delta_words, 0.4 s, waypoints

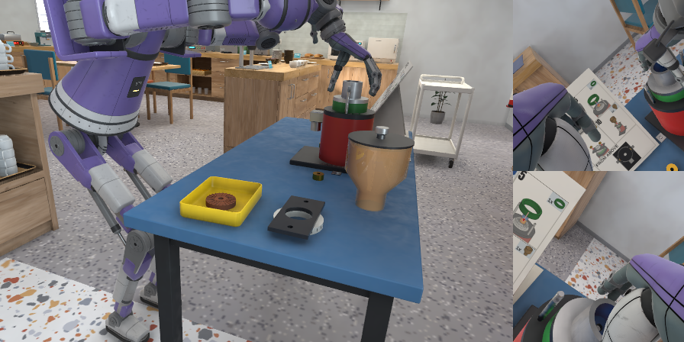R 252 111 952, 0 100 -2, 93 0 -37, 94, tips 15 -6 125, 22 102 125, 4 103 126, -13 100 122. L 209 -5 1170, 0 100 0, -83 0 56, 28, tips 16 -17 124, 15 -77 125, 6 -44 74, -10 -40 66. Base. Camera 1057, 1 34 94, 100 -4 0

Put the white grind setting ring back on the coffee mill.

R left 23 up 38 near 49 open 2t500494499i499503500m500503500r500507500 L right 0 close 1t501500500i500499500m501500500r500500499 B500500500
